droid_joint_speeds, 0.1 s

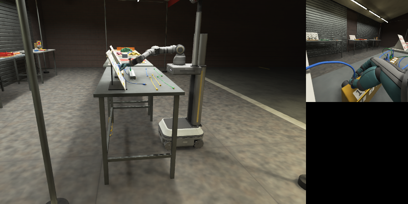R joints 12 92 77 70 -152 76 149, 695 176 909, 67 23 -70, 47 -87 16, 1, tips 15 29 104, 14 49 105, 6 37 58. Torso joints 575. Base. Camera 681 2098 1203, -15 -94 -31, -99 15 2

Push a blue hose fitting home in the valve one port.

[0.02, -0.01, 0.00, 0.04, 0.01, 0.02, 0.00, 0.82, -0.004, -0.012, -0.002, 0.000, 0.000, 0.000, 0.000, 0.000, 0.000, 0.001, 0.000, 0.000, 0.00]
